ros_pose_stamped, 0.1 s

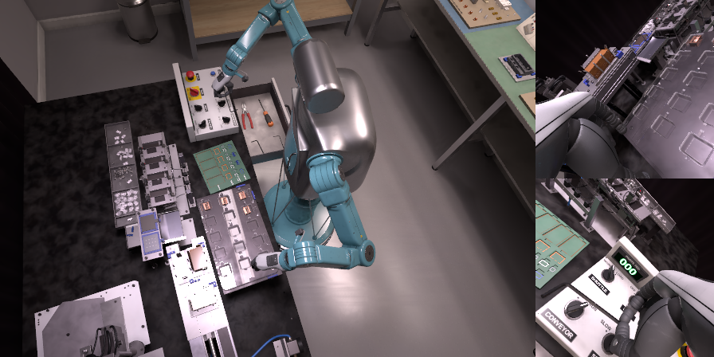R 395 -332 344, -20 -5 -98, 95 25 -21, 0, tips 18 39 106, 19 52 108, 7 45 63. L 265 465 412, 0 0 -100, -100 -1 0, 39, tips 15 -10 124, 15 -84 125, 6 -44 74. Base. Camera 351 731 1634, -8 -44 -89, -100 7 6
right_pose: {position: {x: 0.3954, y: -0.3323, z: 0.3440}, orientation: {x: -0.606, y: -0.789, z: 0.083, w: 0.063}}
right_gripper: {position: 0.0000}
right_thumb: {thumb_x: 0.0176, thumb_y: 0.0390, thumb_z: 0.1065}
right_index: {index_x: 0.0192, index_y: 0.0523, index_z: 0.1080}
right_middle: {middle_x: 0.0066, middle_y: 0.0448, middle_z: 0.0627}
left_pose: {position: {x: 0.2651, y: 0.4650, z: 0.4122}, orientation: {x: -0.710, y: 0.704, z: -0.001, w: 0.000}}
left_gripper: {position: 0.0390}
left_thumb: {thumb_x: 0.0151, thumb_y: -0.0098, thumb_z: 0.1241}
left_index: {index_x: 0.0148, index_y: -0.0840, index_z: 0.1253}
left_middle: {middle_x: 0.0061, middle_y: -0.0438, middle_z: 0.0741}
base: {forward: 0.0000, left: 0.0000, turn_left: 0.000}

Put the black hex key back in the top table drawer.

right_pose: {position: {x: 0.3952, y: -0.3379, z: 0.3455}, orientation: {x: -0.611, y: -0.785, z: 0.083, w: 0.063}}
right_thumb: {thumb_x: 0.0184, thumb_y: 0.0461, thumb_z: 0.1044}
right_index: {index_x: 0.0220, index_y: 0.0403, index_z: 0.0971}
left_gripper: {position: 0.0392}
left_thumb: {thumb_x: 0.0144, thumb_y: -0.0093, thumb_z: 0.1241}
left_index: {index_x: 0.0149, index_y: -0.0834, index_z: 0.1253}
left_middle: {middle_x: 0.0061, middle_y: -0.0438, middle_z: 0.0742}
